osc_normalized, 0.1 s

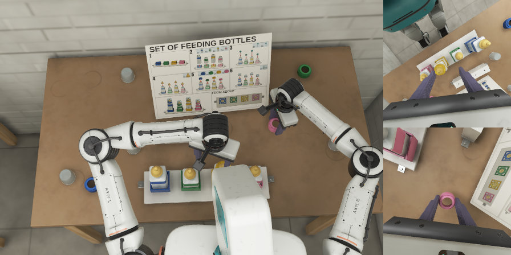R 573 -159 54, 0 0 -100, 94 34 0, 50. L 366 61 238, 0 0 -100, 29 96 0, 76. Base. Camera -24 80 1446, 38 4 -93, 7 -100 -1

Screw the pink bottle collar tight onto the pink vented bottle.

[-0.019, 0.010, 0.083, 0.001, -0.001, 0.042, 0.37, 0.055, 0.110, -0.045, 0.002, -0.001, 0.108, -0.18, 0.000, 0.000, 0.000]
